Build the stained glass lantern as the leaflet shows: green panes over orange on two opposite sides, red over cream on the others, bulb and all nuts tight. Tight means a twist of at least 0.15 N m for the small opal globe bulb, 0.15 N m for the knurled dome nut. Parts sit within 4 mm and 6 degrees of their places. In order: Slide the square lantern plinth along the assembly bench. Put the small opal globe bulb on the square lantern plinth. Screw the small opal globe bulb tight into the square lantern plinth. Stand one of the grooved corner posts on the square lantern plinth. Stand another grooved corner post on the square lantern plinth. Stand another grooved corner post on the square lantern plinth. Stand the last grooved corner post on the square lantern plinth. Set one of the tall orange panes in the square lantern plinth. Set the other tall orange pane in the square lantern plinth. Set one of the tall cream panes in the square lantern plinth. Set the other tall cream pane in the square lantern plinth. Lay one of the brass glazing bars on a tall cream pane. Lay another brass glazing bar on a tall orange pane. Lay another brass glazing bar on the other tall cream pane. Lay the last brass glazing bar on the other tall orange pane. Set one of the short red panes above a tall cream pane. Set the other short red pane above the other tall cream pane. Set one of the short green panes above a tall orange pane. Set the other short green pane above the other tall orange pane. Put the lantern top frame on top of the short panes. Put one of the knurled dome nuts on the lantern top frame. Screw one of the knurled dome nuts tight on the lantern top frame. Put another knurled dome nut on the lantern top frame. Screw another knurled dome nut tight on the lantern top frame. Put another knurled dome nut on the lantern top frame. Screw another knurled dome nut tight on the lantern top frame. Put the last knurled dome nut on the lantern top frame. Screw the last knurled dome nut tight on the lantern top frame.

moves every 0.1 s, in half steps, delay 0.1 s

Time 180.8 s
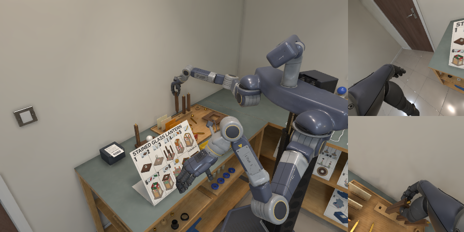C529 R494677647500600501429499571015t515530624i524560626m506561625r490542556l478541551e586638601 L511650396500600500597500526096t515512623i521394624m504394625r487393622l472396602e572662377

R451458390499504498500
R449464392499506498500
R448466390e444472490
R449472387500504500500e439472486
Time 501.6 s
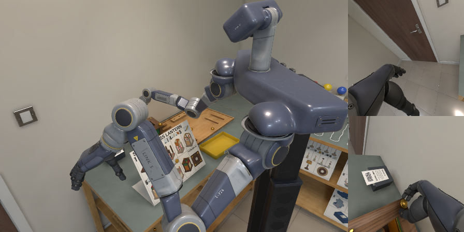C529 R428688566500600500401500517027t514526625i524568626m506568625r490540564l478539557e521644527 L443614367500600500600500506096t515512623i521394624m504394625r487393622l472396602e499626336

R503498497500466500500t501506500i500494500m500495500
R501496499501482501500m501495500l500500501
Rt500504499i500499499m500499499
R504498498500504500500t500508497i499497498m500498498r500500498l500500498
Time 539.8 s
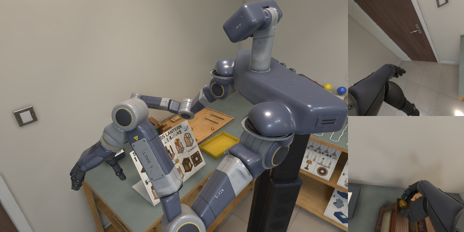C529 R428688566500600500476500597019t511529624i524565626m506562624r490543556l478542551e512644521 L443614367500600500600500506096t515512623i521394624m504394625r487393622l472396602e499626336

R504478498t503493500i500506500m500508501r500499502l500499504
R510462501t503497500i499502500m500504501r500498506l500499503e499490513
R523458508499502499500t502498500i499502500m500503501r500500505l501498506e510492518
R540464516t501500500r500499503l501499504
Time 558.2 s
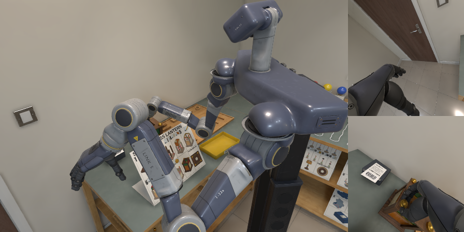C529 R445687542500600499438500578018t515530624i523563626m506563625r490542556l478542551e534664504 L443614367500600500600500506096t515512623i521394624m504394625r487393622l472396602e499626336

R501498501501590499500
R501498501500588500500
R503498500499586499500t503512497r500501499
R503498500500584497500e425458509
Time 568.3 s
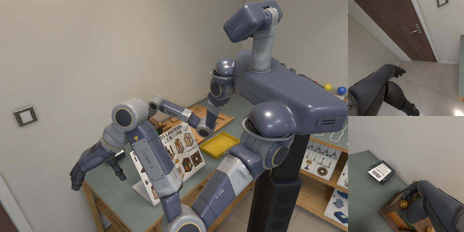C529 R445687542501600500416501554027t515525625i524568625m506568625r490540560l478540554e536664506 L443614367500600500600500506096t515512623i521394624m504394625r487393622l472396602e499626336

R501498501499404501500r500500502l500500502
R503498500499408501500r500500502
R503498500499412501500r500500502
R501498499497414500500r500500502l501500501
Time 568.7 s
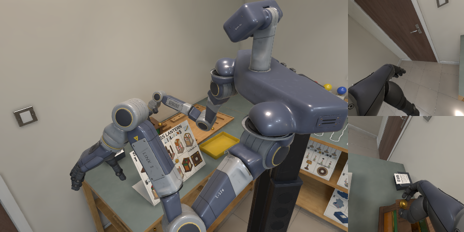C529 R445687542500600501401500485028t515525625i524568625m506568625r490541564l478540558e536658516 L443614367500600500600500506096t515512623i521394624m504394625r487393622l472396602e499626336

R503498497499414499500
R503498500500416500500
R501498499499418501500l500499501
R503496497499422501500
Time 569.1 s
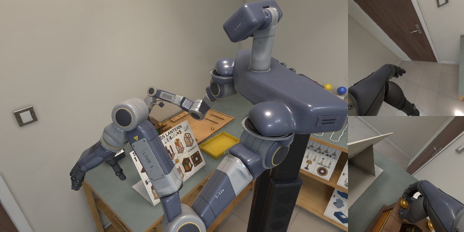C529 R445688543501600500431501428028t515525625i524568625m506568625r490541566l479540559e526647527 L443614367500600500600500506096t515512623i521394624m504394625r487393622l472396602e499626336

R503496497500434500500
R503496497500450500500t500505500i500495500m500496500
R503496497500466500500t500506500m500495500
R503498500501482501500t500506500i500495500m500495500
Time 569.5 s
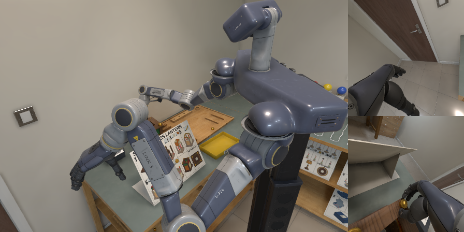C529 R445687542500600500474500404026t515526625i524567626m506568625r490540566l479539560e513634531 L442614367500600500600500506096t515512623i521394624m504394625r487393622l472396602e499626336

Rt500503499i500499500m500500499
R503498497500502500500t500506498i499497499m500499499r500500499l500501499
R503498497t501510496i499495498m500497498r500500497l501500497
R503498497500502500500t501511497l501501497
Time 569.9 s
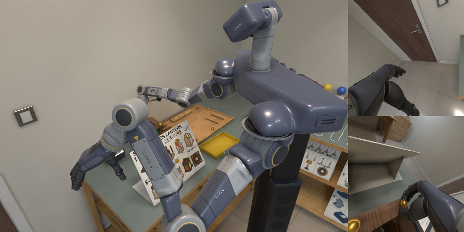C529 R445687542500600500481500402020t515529625i524564626m506565625r490540566l478539559e511632530 L443614367500600500600500506096t515512623i521394624m504394625r487393622l472396602e499626336

Rt501512497i499494498m500496499r500500497
Rr500500497l501500498
R503496497500502500500t501511497l500500498
R503496497500512500500r500500497l500500498
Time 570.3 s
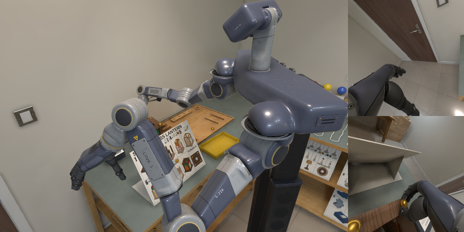C529 R445688542500600500480500402018t515530624i524563625m507564624r490540562l479540556e511632530 L443614367500600500600500506096t515512623i521394624m504394625r487393622l472396602e499626336

R503498497500524500500
R503498497500542500500r500501497l500501498e542536502
R501498499500556500500
R501498499501564501500
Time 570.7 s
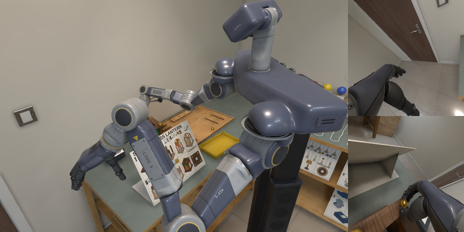C529 R445688543500600500462500407018t515530624i524563625m507564625r490541559l479540554e517637531 L443614367500600500600500506096t515512623i521394624m504394625r487393622l472396602e499626336

R501498499501568501500m499496499r500501498l500501498
R500498497500570500500
R500498497500570500500
R501496499500570500500t502511497r499501499
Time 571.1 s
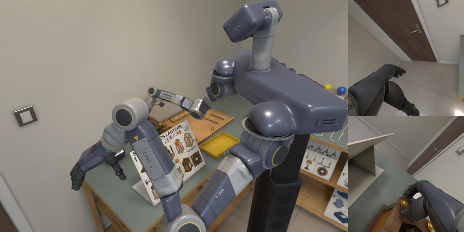C529 R445688543500600500422500438018t515530624i524563625m506563625r490542557l478541551e529649526 L443614367500600500600500506096t515512623i521394624m504394625r487393622l472396602e499626336

R501498499500572500500
R501498499500574500500
R501498499500576500500
R501498499500578500500e512524462
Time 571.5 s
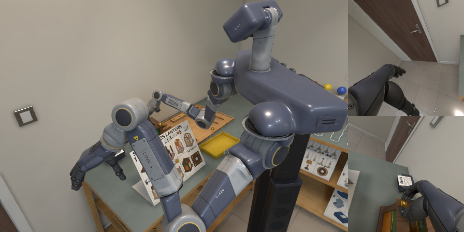C529 R445688543500600500402500481018t515530624i524563625m506563625r490542556l478542551e536658516 L443614367500600500600500506096t515512623i521394624m504394625r487393622l472396602e499626336

R501498499500578500500
R501498499501582499500
R501498499501586499500
R501498499501586499500
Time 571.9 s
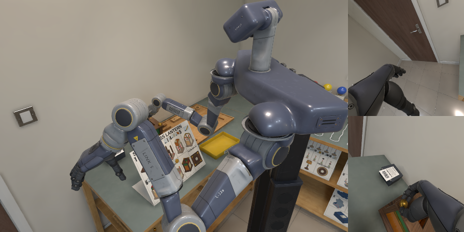C529 R445688542500600499411500547018t515530624i524563625m506563625r489542556l478542551e537663507 L443614367500600500600500506096t515512623i521394624m504394625r487393622l472396602e499626336

R500498500500588500500
R501498501500590500500e449482507
R503498500501590499500
R501498501500588497500
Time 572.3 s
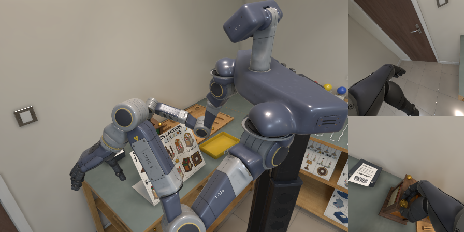C529 R445688542499600499452500588018t514530624i524563625m506563625r489542556l478542551e530662505 L443614367500600500600500506096t515512623i521394624m504394625r487393622l472396602e499626336

R501498501500586497500
R503498500500584497500
R503498500500578497500
R503498500499564499500
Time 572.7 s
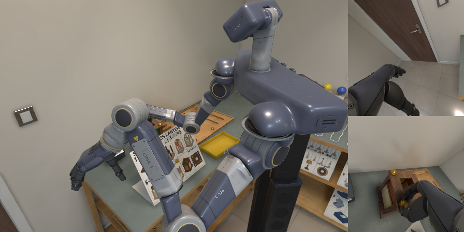C529 R445688542499600500515500599018t514530624i523563625m506563625r489542556l478542551e515656505 L443614367500600500600500506096t515512623i521394624m504394625r487393622l472396602e499626336

R503496500499548499500
R504496498499530499500
R504498498499516499500t503511497m500496498
R504498498500508500500
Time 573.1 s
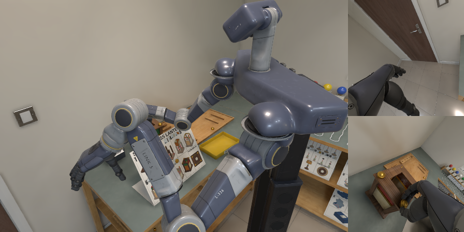C529 R445688542499600500556500583018t514530624i523563625m506563625r489542556l478542551e505650504 L443614367500600500600500506096t515512623i521394624m504394625r487393622l472396602e499626336

hold
hold
hold
hold
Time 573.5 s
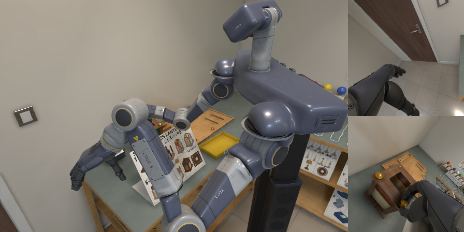C529 R445688542499600500560500580018t515530624i523563625m506563624r489542556l478542551e505649504 L443614367500600500600500506096t515512623i521394624m504394625r487393622l472396602e499626336

R503498500
R503498503
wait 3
R503498500500496500500t501508498i499496499m500497499
R503498500500490500500t500503500i500499500m500499500
R503498500500480500500t500499500i500501500m500501500
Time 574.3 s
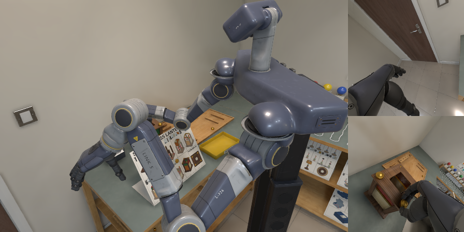C529 R445688543500600500558500582018t515530624i523563625m506563624r489542556l478542551e505649504 L443614367500600500600500506096t515512623i521394624m504394625r487393622l472396602e499626336

R503498500500464500500t500498500i500502500m500502500e527518509
R503498500500440500500t500497500i500503500m500503500
R503500500500418500500
R503500500500406500500
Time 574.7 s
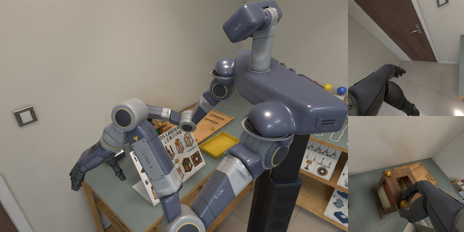C529 R445688543500600500525500597024t515526625i523566625m506565625r489542556l478542551e512654505 L442614367500600500600500506096t515512623i521394624m504394625r487393622l472396602e499626336

R504500498500400500500
R503498497500396500500e575528500
R501498499500396500500r500500501
R500500500500396500500i500501500m500501500r500498503l500499501
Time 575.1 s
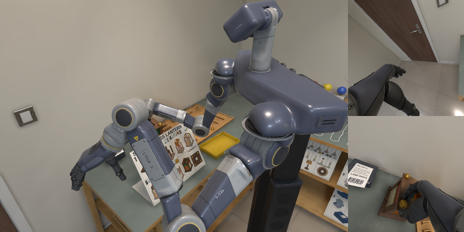C529 R445688543501600500460501592026t515526625i524566625m506566625r489542556l478542551e529662505 L443614367500600500600500506096t515512623i521394624m504394625r487393622l472396602e499626336

R501500499499396501500m501502501r500498506l501498505
R503498500499398501500i500501500r500499504l500499504
R503498503499402501500i500501500r500500503l500499503e511480546
R501498501499406501500r500500502l501498503
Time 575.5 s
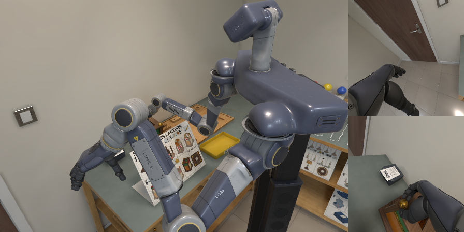C529 R445688542501600501404501527027t515525625i524567625m506568625r490541561l478540555e537663508 L443614367500600500600500506096t515512623i521394624m504394625r487393622l472396602e499626336

R503500500499410501500l501499503
R501498499497412500500r500500502
R503498500497414500500r500500502
R503498500499416501500r500500502l500500502
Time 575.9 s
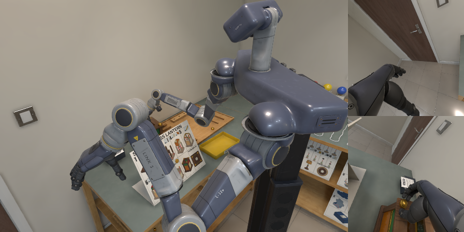C529 R445688543500600501408501461027t515525625i524568625m506568626r490540564l479539558e535655520 L443614367500600500600500506096t515512623i521394624m504394625r487393622l472396602e499626336

R501496499499416501500r500500502
R501496499500418500500
R503496497500424500500
R503498497500436500500
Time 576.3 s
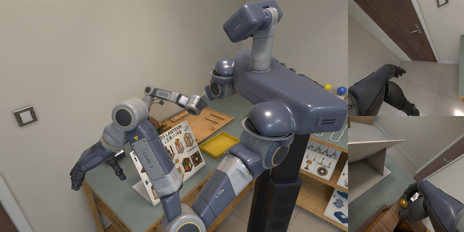C529 R445688543500600500449500414027t515525625i524568625m506568626r490540566l478539560e523643529 L443614367500600500600500506096t515512623i521394624m504394625r487393622l472396602e499626336

R503498497500450500500t500505500i500496500m500495500
R503496497500466500500t500506500i500495500
R504496498500480500500m500495500
R504498498500494500500t500502499i500500499m500499499
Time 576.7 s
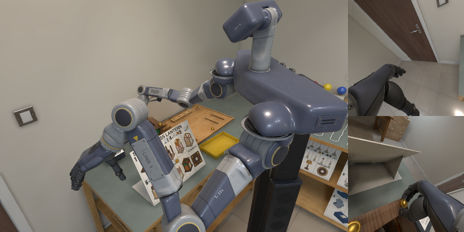C529 R445688543500600500480500402021t515529625i524565625m506564626r490541566l478539560e512632531 L442614367500600500600500506096t515512623i521394624m504394625r487393622l472396602e499626336

R503498500500502500500t501506498i500499499m500497498r500500499l501501498
R503498500500504500500t501511497i499497499m500496498r500500497
Rt501511497i499496499m500495498l501501497
Ri499495499m499494498r500500497
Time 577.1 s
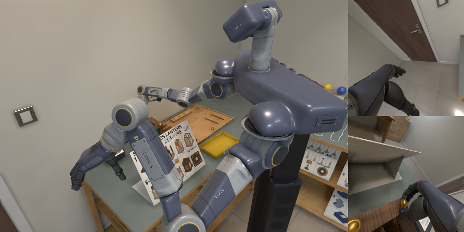C529 R445688543500600499480499402019t515531624i524565625m507564625r490541564l479539558e511632531 L443614367500600500600500506096t515512623i521394624m504394625r487393622l472396602e499626336

Rr500500497l501500498
Rl500500498
Rm500494498r500500497l500500498
hold
R501496496r500501497l500501498
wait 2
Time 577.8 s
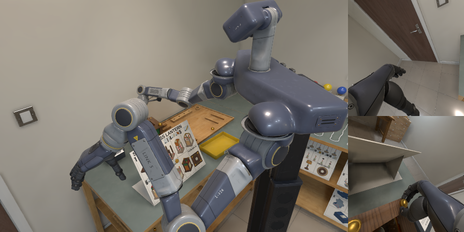C529 R445688543500600500480500402018t515530624i523564625m506563625r490541559l478540553e511632531 L443614367500600500600500506096t515512623i521394624m504394625r487393622l472396602e499626336

R503496497500512500500m500495498r500501498l500501498
R503496497500526500500
R503498497501542501500e547538500
R503498497501556501500
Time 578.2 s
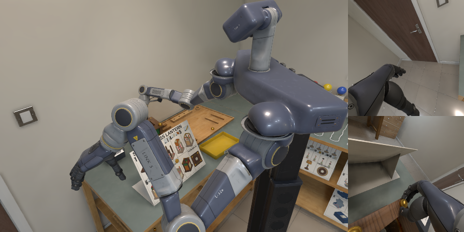C529 R445688543500600500467500406018t515530624i523564625m506563625r490542557l478542551e514635531 L442614367500600500600500506096t515512623i521394624m504394625r487393622l472396602e499626336

R503496497500564500500
R503496497500566500500
R501498496500568500500
R500498497500570500500
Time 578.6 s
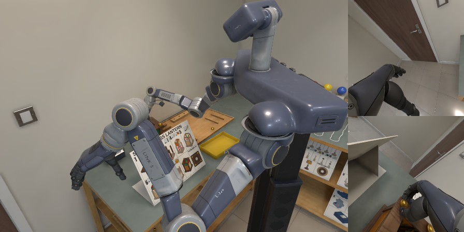C529 R445688543500600500427500432018t515530624i523564625m506563625r490542556l478542551e527646528 L443614367500600500600500506096t515512623i521394624m504394625r487393622l472396602e499626336

R501496499500572500500e540542464
R501496499500572500500
R501498499500572500500
R501498499501574501500
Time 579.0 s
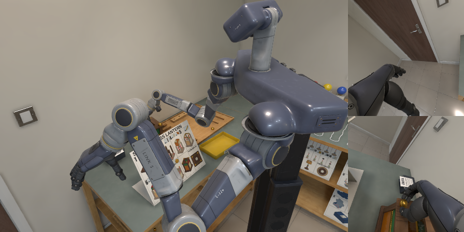C529 R445688543500600500402500480018t515530624i523564625m506563625r490542556l478542551e536656520 L443614367500600500600500506096t515512623i521394624m504394625r487393622l472396602e499626336

R501496499501576501500
R500496497500580500500
R501498499501582499500
R501498499501584499500e483506481
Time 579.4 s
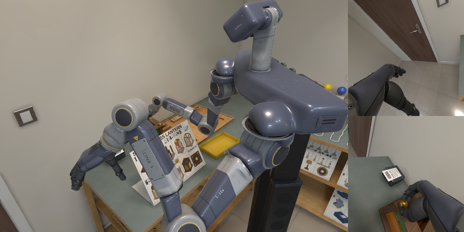C529 R445688542500600500408500538018t515530624i523564625m506563625r490542556l478542551e538662509 L443614367500600500600500506096t515512623i521394624m504394625r487393622l472396602e499626336

R500498500501588499500
R500498500501590499500
R500498500501590499500
R501498501501590499500
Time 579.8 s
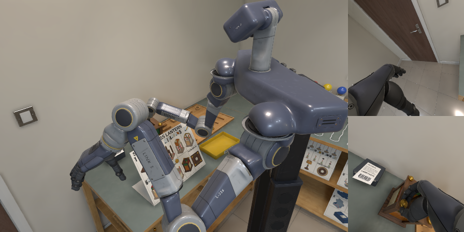C529 R445688542500600500451500587018t515530624i523564625m506563625r490542556l478542551e533663505 L443614367500600500600500506096t515512623i521394624m504394625r487393622l472396602e499626336

R501498501501590499500e428470512
R503498500500588497500
R503496500499584499500
R503496500499578499500
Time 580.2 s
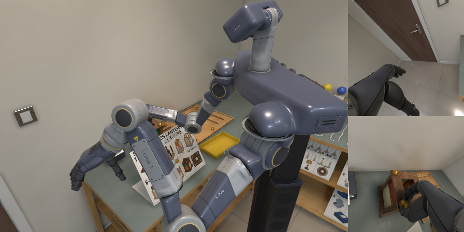C529 R445688542499600500516500599018t514530624i523563625m506563625r490542556l478542551e519657506 L443614367500600500600500506096t515512623i521394624m504394625r487393622l472396602e499626336

R503496500500564497500
R503496500500548497500
R503496500500530497500
R503496500499516499500
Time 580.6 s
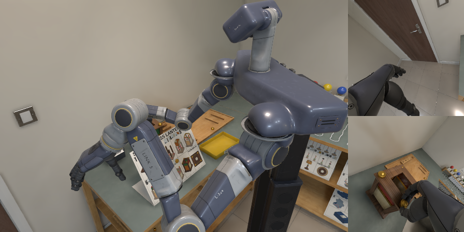C529 R445688542500600500556500583018t514530624i523563625m506563625r490542556l478542551e507650505 L442614367500600500600500506096t515512623i521394624m504394625r487393622l472396602e499626336

R503496500500508500500
hold
hold
R503498500500496500500t501509498i500497499m500497499r500501499
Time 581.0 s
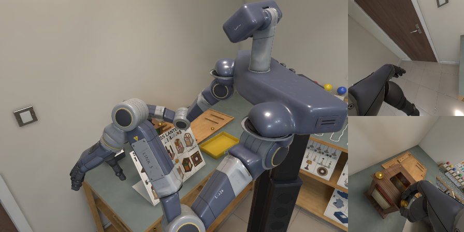C529 R445688542500600500560500580018t514530624i523563625m506563625r490542556l478542551e505649505 L443614367500600500600500506096t515512623i521394624m504394625r487393622l472396602e499626336

R503498500500490500500t500503500i500499500m500499500r500501500
R503496500500480500500t500499500i500501500m500501500r500499500
R503498500500466500500t500498500i500502500m500502500r500499500
R503500500499440499500t500497500i500504500m500503500
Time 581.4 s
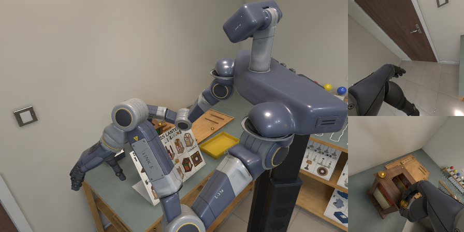C529 R445688543500600500550500586021t514528625i524564625m506564625r490542556l478542551e507650505 L443614367500600500600500506096t515512623i521394624m504394625r487393622l472396602e499626336

R503500500499418499500i500502500e570538511
R504500498500406500500
R504500498500400500500
R503498497499396501500
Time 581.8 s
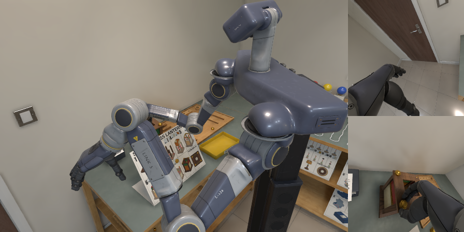C529 R445688543501600500489500599026t514526625i524567625m506566625r490542556l478542551e521658507 L443614367500600500600500506096t515512623i521394624m504394625r487393622l472396602e499626336

R501498499499394501500m500501500r500500501l500500501
R501500499501394501500i500501501r500499502l500499504e554510507
R501500499501396501500t501499500m500502500r500499506l500499503
R501500501499398501500i500501500r500499504l501498505
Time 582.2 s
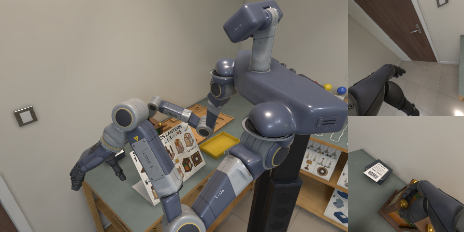C529 R445688542501600500427500569026t514526625i524567625m506567625r490541557l478541552e535663506 L443614367500600500600500506096t515512623i521394624m504394625r487393622l472396602e499626336

R501498501499402501500r500500503l501500503
R503498500499406501500r500500502l500500503
R503500500497408500500r500500502l500500502
R503498500497412500500r500500502
